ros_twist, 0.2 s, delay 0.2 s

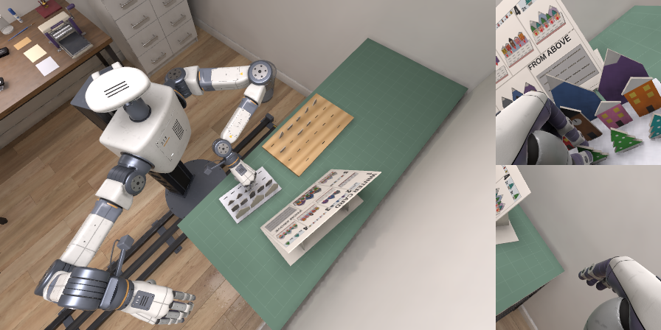R 401 -478 1165, 0 0 -100, 100 0 0, 96, tips 15 -12 123, 21 106 124, 4 106 125, -13 107 122, -28 104 102. L 446 -57 854, 19 -12 -97, -88 42 -23, 0, tips 15 -36 125, 17 -50 125, 6 -45 63, -10 -43 56, -22 -42 51. Base. Camera 629 -346 1877, -19 35 -92, 94 32 -8

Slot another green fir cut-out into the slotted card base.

right_twist: {linear: {x: 0.000, y: 0.000, z: 0.000}, angular: {x: 0.00, y: 0.00, z: 0.00}}
right_gripper: {position: 0.096}
right_thumb: {thumb_x: 0.000, thumb_y: 0.000, thumb_z: 0.000}
right_index: {index_x: 0.000, index_y: 0.000, index_z: 0.000}
right_middle: {middle_x: 0.000, middle_y: 0.000, middle_z: 0.000}
right_ring: {ring_x: 0.000, ring_y: 0.000, ring_z: 0.000}
right_little: {little_x: 0.000, little_y: 0.000, little_z: 0.000}
left_twist: {linear: {x: 0.000, y: 0.000, z: 0.000}, angular: {x: 0.00, y: 0.00, z: 0.00}}
left_gripper: {position: 0.012}
left_thumb: {thumb_x: 0.000, thumb_y: 0.027, thumb_z: -0.004}
left_index: {index_x: -0.006, index_y: -0.054, index_z: -0.003}
left_middle: {middle_x: 0.000, middle_y: 0.008, middle_z: 0.030}
left_ring: {ring_x: 0.002, ring_y: 0.005, ring_z: 0.017}
left_little: {little_x: -0.001, little_y: 0.004, little_z: 0.016}
cmd_vel: {linear: {x: 0.000, y: 0.000}, angular: {z: 0.00}}
